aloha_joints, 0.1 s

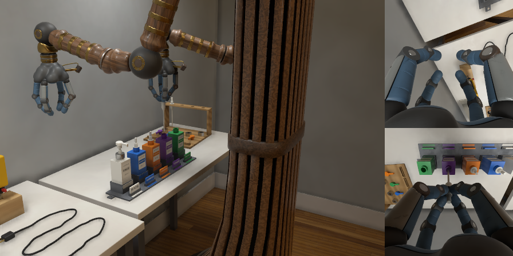R joints -37 -10 4 119 1 -109 -12, 395 -45 333, 0 0 -100, 71 71 0, 10, tips 0 -14 178, 15 0 179, 0 15 179, -15 0 179. L joints 32 14 -22 95 6 -107 17, 614 363 340, 0 -1 -100, -91 -43 0, 50, tips 0 35 178, 34 0 179, 0 -35 179, -35 0 179. Torso joints 748. Base. Camera -549 1271 698, 49 -82 -30, -86 -52 0
[0.552, 0.236, -0.390, 1.658, 0.099, -1.873, 0.297, 0.26, 0.000, 0.035, 0.178, 0.034, 0.000, 0.179, 0.000, -0.035, 0.179, -0.035, 0.000, 0.179, -0.646, -0.172, 0.077, 2.081, 0.014, -1.907, -0.212, 0.05, 0.000, -0.014, 0.178, 0.015, 0.000, 0.179, 0.000, 0.015, 0.179, -0.015, 0.000, 0.179, 0.748, 0.000, 0.000, 0.000]

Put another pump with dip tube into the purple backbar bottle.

[0.552, 0.236, -0.390, 1.658, 0.098, -1.873, 0.297, 0.26, 0.000, 0.035, 0.179, 0.035, 0.000, 0.178, 0.000, -0.035, 0.178, -0.035, 0.000, 0.178, -0.644, -0.175, 0.077, 2.078, 0.018, -1.898, -0.213, 0.00, 0.000, -0.004, 0.172, -0.004, 0.001, 0.168, 0.000, -0.003, 0.168, 0.003, -0.001, 0.168, 0.748, 0.000, 0.000, 0.000]
